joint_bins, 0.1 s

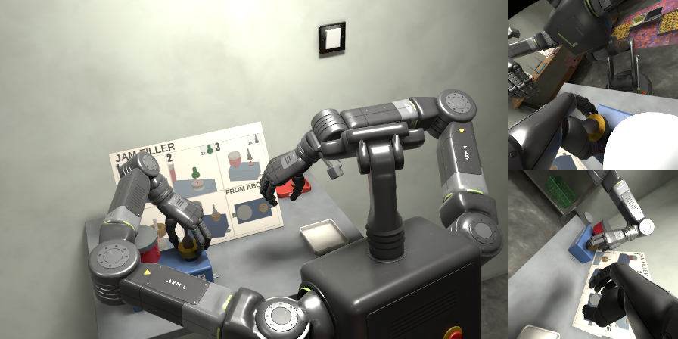R joints 129 34 -91 115 97 -59 8, 441 -9 194, 28 -9 -96, 28 96 0, 32, tips 15 23 124, 21 71 126, 4 71 125, -13 71 122, -28 73 109. L joints 112 42 -93 74 133 -105 -100, 495 231 113, 1 -1 -100, 74 67 0, 45, tips 14 -16 124, 24 -76 125, 6 -77 125, -10 -43 56, -22 -42 51. Torso joints 172. Base. Camera -510 521 955, 77 -37 -53, -47 -88 -7

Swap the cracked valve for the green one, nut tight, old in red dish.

128 128 128 128 128 128 128 87 128 128 128 128 128 128 128 128 128 128 128 128 128 128 128 128 132 128 132 129 136 141 115 128 131 128 128 126 128 128 126 128 128 128 128 128 128 128 128 128 128 128
